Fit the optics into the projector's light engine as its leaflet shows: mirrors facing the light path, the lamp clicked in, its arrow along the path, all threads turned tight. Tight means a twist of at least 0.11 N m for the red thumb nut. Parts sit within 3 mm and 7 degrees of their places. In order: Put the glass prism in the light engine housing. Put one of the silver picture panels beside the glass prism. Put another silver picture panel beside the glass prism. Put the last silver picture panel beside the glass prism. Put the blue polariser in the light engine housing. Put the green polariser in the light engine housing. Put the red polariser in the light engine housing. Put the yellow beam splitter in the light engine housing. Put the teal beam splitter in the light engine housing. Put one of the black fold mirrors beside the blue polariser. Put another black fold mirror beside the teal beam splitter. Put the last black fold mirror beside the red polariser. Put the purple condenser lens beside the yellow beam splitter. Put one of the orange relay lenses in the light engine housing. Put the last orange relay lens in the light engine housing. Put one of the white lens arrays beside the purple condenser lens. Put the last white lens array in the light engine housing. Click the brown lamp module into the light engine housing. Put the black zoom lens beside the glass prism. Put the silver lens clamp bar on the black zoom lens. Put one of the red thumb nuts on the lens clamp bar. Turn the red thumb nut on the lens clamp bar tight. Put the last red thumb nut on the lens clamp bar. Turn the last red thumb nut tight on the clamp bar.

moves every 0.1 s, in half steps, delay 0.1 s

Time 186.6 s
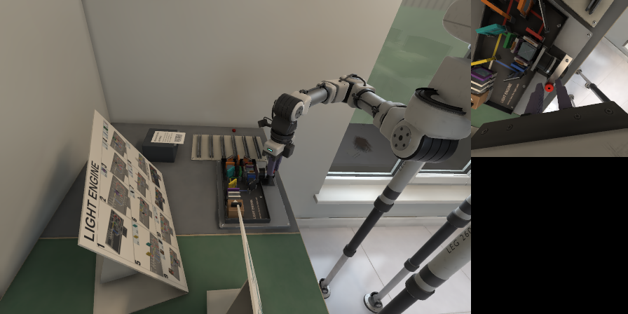C537 R544635409500600499554501584024e611579470

R500500500500382500500
R500500500500382500500e501490502
R500500500500382500500
R500500500503382501500
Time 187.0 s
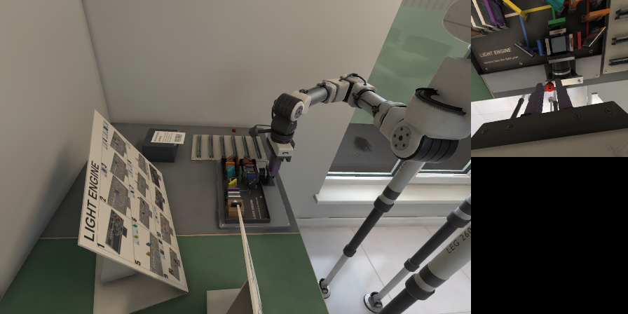C537 R544635409500600499473501596024e611579470

R500500500501380502500e499496498
R500500500500380500500
R500500500500382500500
R500502500500382500500e501494502
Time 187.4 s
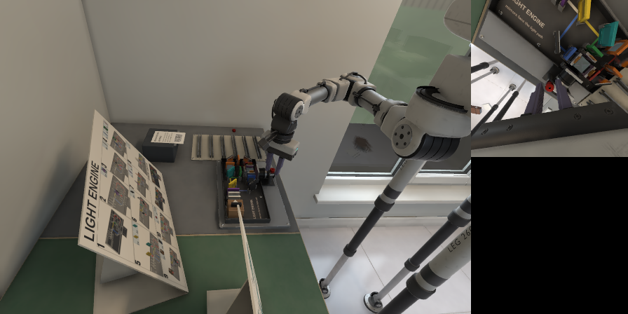C537 R544634409500600499410500544024e611577470

R500500500501382502500
R500498500501382502500
R500498500500382500500e496496498
R500500500502382499500
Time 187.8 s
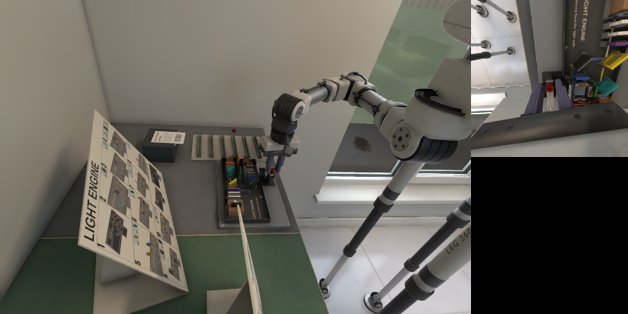C537 R544634409499600499407499462024e611577470

R500500500500382500500
R500502500500382500500e500498500
R500500500500382500500
R500500500501384502500e500490500
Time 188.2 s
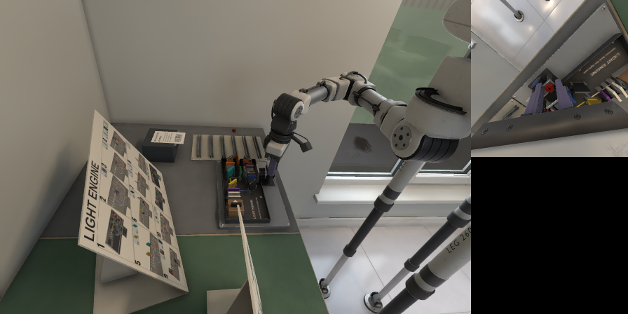C537 R544635409500600499466499406024e611577470

R500500500501406502500
R500500500500434500500
R500500500500466500500
R500500500500488500500
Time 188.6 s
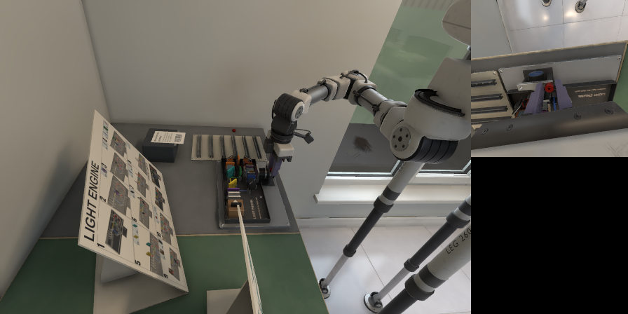C537 R544635409500600499525500403024e611575470

hold
hold
R500500500500500500476
hold
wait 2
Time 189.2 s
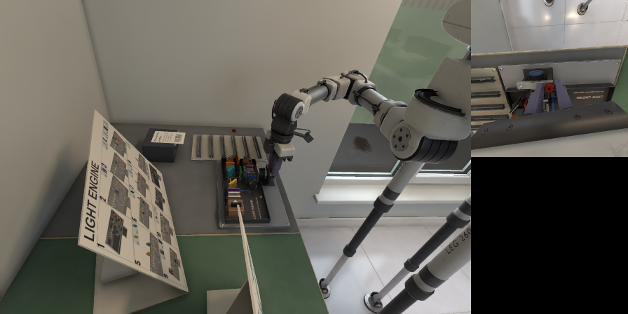C537 R544634409500600500528500404024e611576470

hold
hold
R500500500500516500500
R500500500500542500500
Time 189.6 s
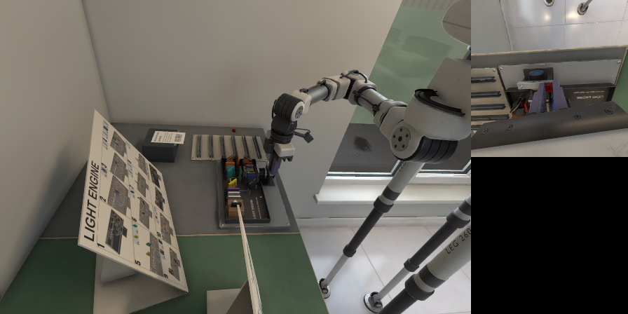C537 R544635409500600500527500404014e611576470

R499500498498572501500
R499500498498598501500e499502498
R500500500498614501500
R500500500500618500500e501496502
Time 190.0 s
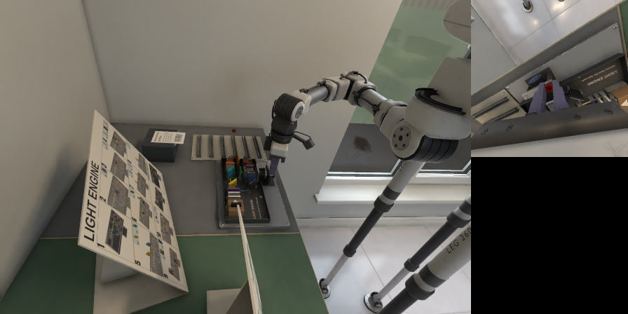C537 R544635409500600500471500404014e611576470

R500500500499618498500
R500500500499618498500
R500500500500618500500e500504500
R500500500500618500500
